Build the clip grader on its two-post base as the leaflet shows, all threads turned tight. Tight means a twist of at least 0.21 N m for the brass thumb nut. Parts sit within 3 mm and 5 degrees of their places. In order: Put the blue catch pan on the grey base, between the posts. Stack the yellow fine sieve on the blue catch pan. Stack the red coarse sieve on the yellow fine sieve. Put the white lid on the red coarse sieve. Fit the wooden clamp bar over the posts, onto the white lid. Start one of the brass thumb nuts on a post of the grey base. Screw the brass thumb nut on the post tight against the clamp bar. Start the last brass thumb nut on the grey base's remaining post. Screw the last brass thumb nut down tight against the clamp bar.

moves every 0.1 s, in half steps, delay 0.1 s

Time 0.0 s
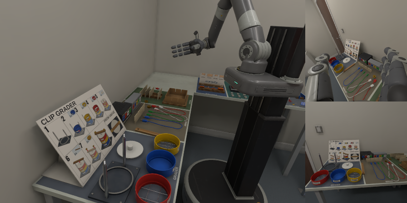C525 R555543560421514441446529579152t500408676i530590678m500590678r470590678e615452545

hold
B501500503
B503500512
B507500524
B510500536
R496500496 B513501547
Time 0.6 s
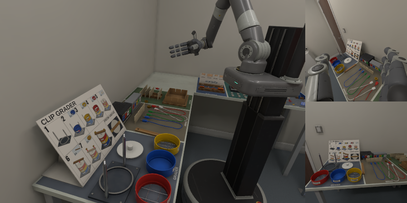C525 R548543553425514436441529575152t500408676i530590678m500590678r470590678e609452542

B516501556
B518501562
B520501568
B521501573
R500500498 B521502575
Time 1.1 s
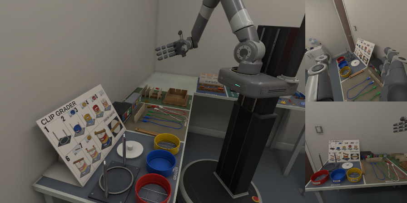C525 R524543520445514417422529556152t500408676i530590678m500590678r470590678e588452528

B521502575
B521502572
B520501568
B518501563
B516501557
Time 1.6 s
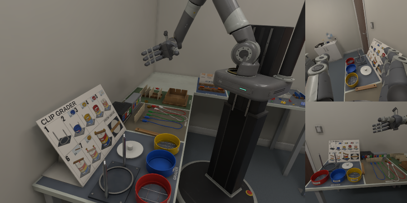C525 R512543486467514407411529536152t500408676i530590678m500590678r470590678e570452507

B514501548
B511501538
R501500503 B508501527
B504500515
R500500504
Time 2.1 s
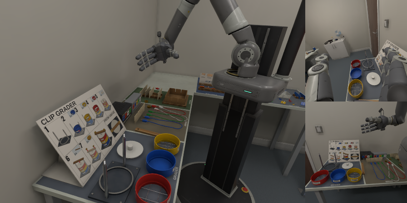C525 R509543467480514403407529524152t500408676i530590678m500590678r470590678e564452496

R501500503
hold
hold
R502522479518498502500t500502500i500498500m500498500r500498500
R506546458537498503500t500505500i500495500m500495500r500495500
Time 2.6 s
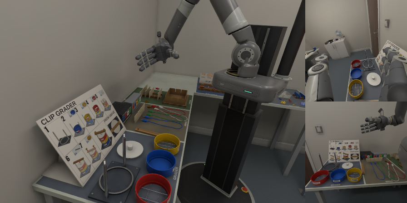C525 R509545466480519404407527524152t500408676i530590678m500590678r470590678e564451494

R508560441549498501500
R510568434557496501500t500504500i500496500m500496500r500496500
R509574427555492503500t500503500i500497500m500497500r500497500
R509578417551486502500t500502501i500499500m500499500r500499500
R509576406539482502500t500510503i500495501m500495501r500495501
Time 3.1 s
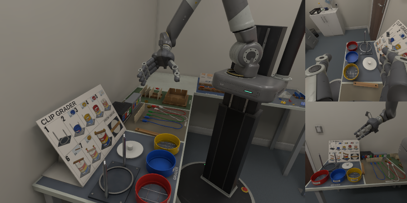C525 R512566447486561422404512527145t500414677i530583679m500583679r470583679e573444474

R512572398526478500500t500501500i500499500m500499500r500499500
R513572396521478502500t500508502i500495501m500495501r500495501
R512574398522478503500t500497498i500501499m500501499r500501499
R514580402532480506500t500503500i500498500m500498500r500498500
R512584410541484510500t500496498i500502499m500502499r500502499
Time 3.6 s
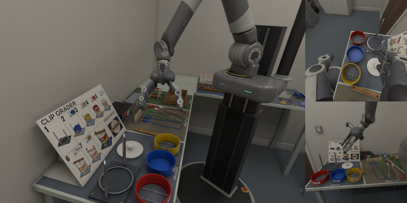C525 R515590416500581441400505507137t500419677i530580679m500580679r470580679e566448458

R511582426547488512500e502518420
R511578440548490510500e500522428
R506578451547488509500e492534421
R503586459544486505500i500501500m500501500r500501500e489552400
R501592465544486502500e496568378
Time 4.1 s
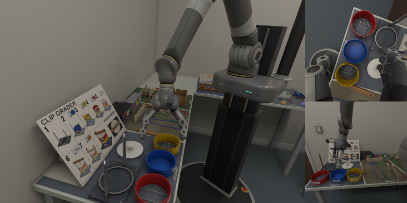C525 R517612403499597477400498496142t500416676i530581678m500581678r470581678e564458434

R501586477539486502500e510576375
R500574488533486500500
R501544498519492500500
hold
hold
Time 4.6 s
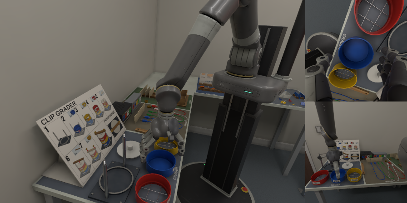C525 R517627400500600500401500487142t500416676i530582678m500582678r470582678e566472412

R501498503500500500500
hold
R500506500
R498530506
R496554507501502498500
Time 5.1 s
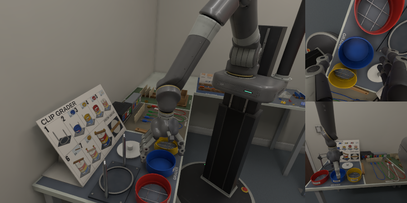C525 R518632401500600500401500487142t500416676i530582678m500582678r470582678e564474412

R498554503
R499540502
R502520501
hold
hold
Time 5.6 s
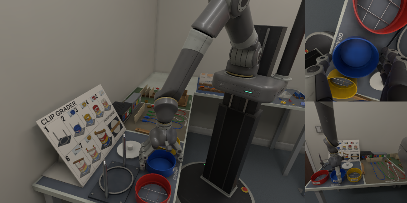C525 R517639401500600501401500488142t500416676i530582678m500582678r470582678e559481410

hold
Rt500509500i500492500m500492500r500492500
Rt500512500i500488500m500488500r500488500
Ri500489500m500489500r500489500
Rt500503500i500489500m500489500r500489500
Rt500494500i500495500m500499500r500495500
Rt500501501i500500501m500498500r500500501
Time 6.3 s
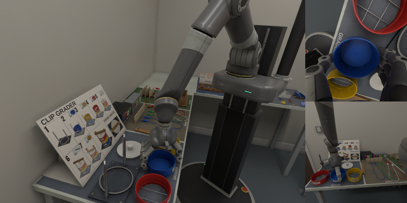C525 R517639401500600501401501488126t500422676i530567678m500572678r470567678e559481410

Rt500510503i500499501m500497501r500500501
Rt500519502i500492500m500488501r500492500
R500482500i500491500r500491500
R500448500m500485501r500490500
R497414498t500515501
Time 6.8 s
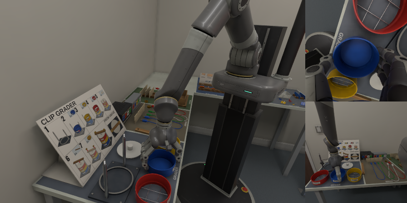C525 R517636401501600501401501488123t500425677i530565679m500572678r470567678e562477411

R496394492r500492500
R484390477500500500500m500487501
R471400457
R453412440
R436426434
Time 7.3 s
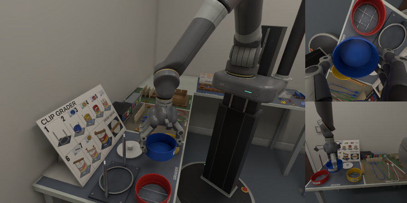C525 R511606392500600500401500488123t500424676i530565679m500571678r470566678e574464415

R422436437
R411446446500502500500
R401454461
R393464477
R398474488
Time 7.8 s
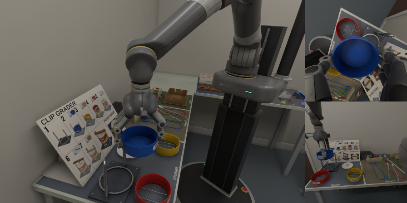C525 R488592380501600501401501489123t500424676i530565679m500571678r470566678e564474412

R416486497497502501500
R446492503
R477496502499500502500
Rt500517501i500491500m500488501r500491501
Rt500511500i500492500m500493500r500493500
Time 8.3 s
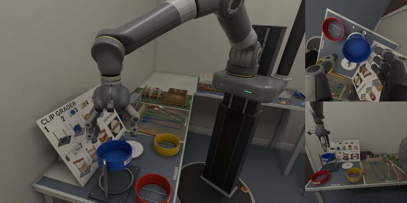C525 R472589380501600500401501489099t500437678i530560679m500560679r470559678e556481413

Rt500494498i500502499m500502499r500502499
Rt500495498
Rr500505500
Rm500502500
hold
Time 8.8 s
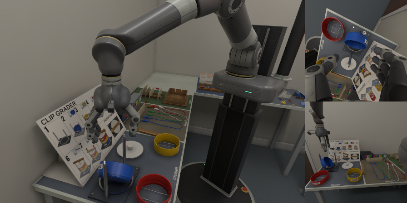C525 R472589379500600500401500489100t500437676i530560678m500560678r470560678e556481413

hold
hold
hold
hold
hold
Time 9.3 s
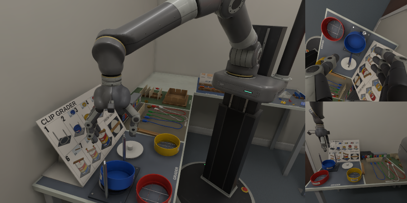C525 R472589379500600500401500489100t500437676i530560678m500561678r470560678e556481413

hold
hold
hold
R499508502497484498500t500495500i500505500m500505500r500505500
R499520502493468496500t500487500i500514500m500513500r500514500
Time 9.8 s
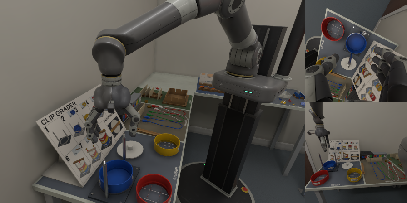C525 R472589379501600500401501487100t500437676i530561678m500561678r470561678e556481414

R498528503491458496500t500482500i500521500m500519500r500516500
R498532503488452497500m500517500r500515500
R499540502488456497500t500490500m500510500r500510499
R499550502489466498500t500493500
R499564502494478498500t500494500
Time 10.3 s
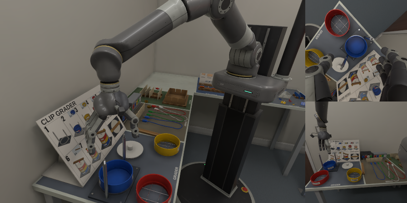C525 R472601380506599491415500447141t500418676i530582678m500582678r470581678e548484420

R502572501498488499500t500497500r500501500
R501574498t500499500
R500574500499500502500
R499574502
R500572500
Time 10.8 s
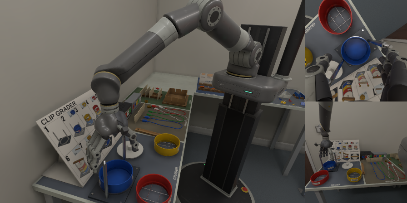C525 R472619380507599490418500442144t500415676i530582678m500582678r470582678e542496418

R500566500
R502556501
R502540501
R500526500
R500512500
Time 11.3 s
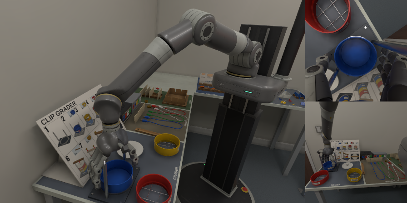C525 R472635380507599490418500442144t500415676i530582678m500582678r470582678e539505417

hold
hold
Rt500505500i500496500m500496500r500495500
R500500500t500512500i500488500m500488500r500488500
Rt500512500i500488500r500488500
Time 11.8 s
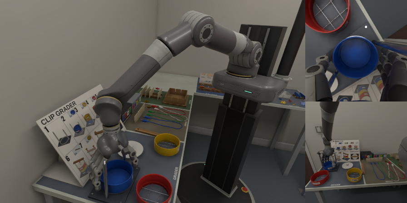C525 R472635380507599490418500442134t500420676i530577678m500577678r470577678e539505417

Rt500509500i500488500m500489500r500488500
Rt500494500i500488500m500501500r500489500
Rt500500502i500499501m500497501r500499501
Rt500508503i500500501m500495501r500500501
Rt500515503i500498501m500492501r500497501
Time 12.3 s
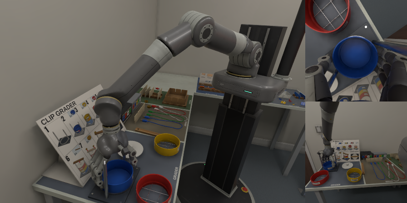C525 R472635380507599490418500442128t500421677i530566678m500572678r470566678e539505417

R500498500m500492501
R500486500500506500500t500515501i500491500m500486501r500491500
R500476500500512500500r500491500
R500478500500526500500
R500490500500542500500t500516501
